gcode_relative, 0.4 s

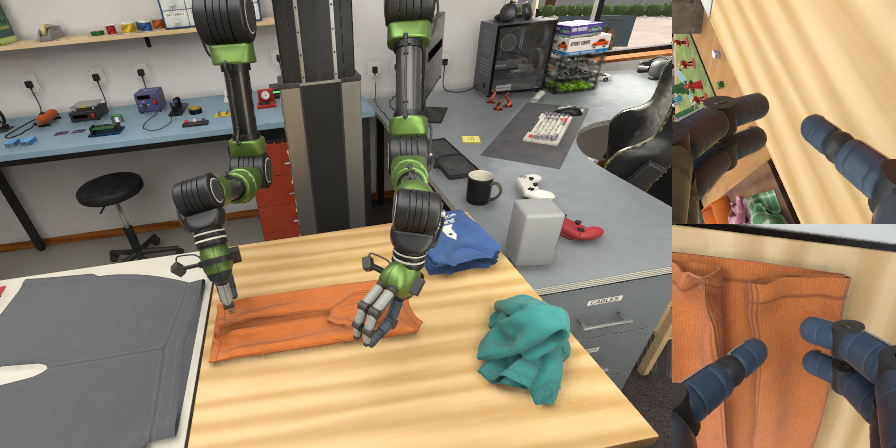R 500 -292 62, -7 -2 -100, -98 -20 7, 20, tips 0 -19 146, 12 18 147, -12 19 147. L 678 -29 89, 50 -63 -59, -34 49 -80, 20, tips 0 19 145, 12 -18 147, -12 -18 147. Base. Camera 1134 -121 632, -83 9 -55, 15 99 -7

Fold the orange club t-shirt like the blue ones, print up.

T1 G91 G1 X0.0 Y0.0 Z0.0 A0.0 B0.0 C0.0 S20.4
T2 G91 G1 X11.3 Y46.8 Z-22.2 A-0.9 B13.5 C31.5 S20.2
